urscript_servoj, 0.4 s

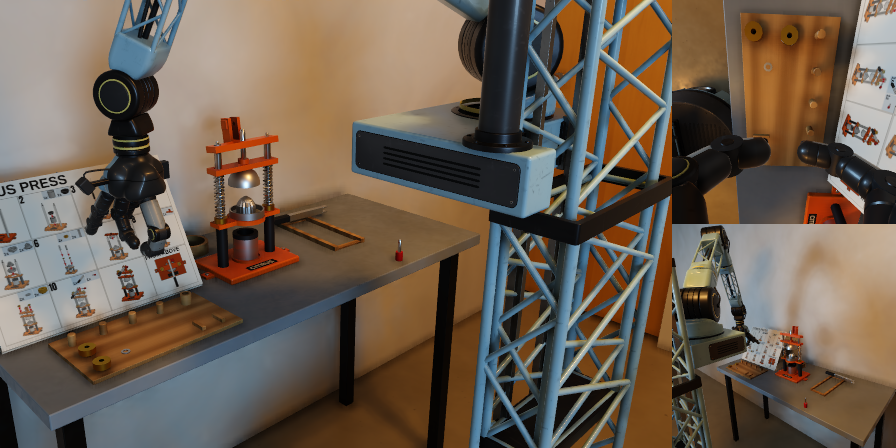R joints -48 45 -6 111 10 24 35, 509 416 176, 1 0 -100, 100 -1 1, 24, tips 0 -24 158, 30 125 157, 0 23 160, -30 125 157. Torso joints 617. Base. Camera -520 963 629, 66 -67 -34, -71 -71 1
servoj([-0.8315, 0.7939, -0.1039, 1.9353, 0.1715, 0.4176, 0.6070])
rq_move(215)
set_thumb([0.000, -0.024, 0.158])
set_index([0.030, 0.125, 0.157])
set_middle([0.000, 0.023, 0.160])
set_ring([-0.030, 0.125, 0.157])
set_torso([0.617])
set_base([0.000, 0.000, 0.0000])

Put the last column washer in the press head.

servoj([-0.9169, 0.9352, -0.0885, 1.8485, 0.2025, 0.3564, 0.6785])
set_middle([0.000, 0.022, 0.160])
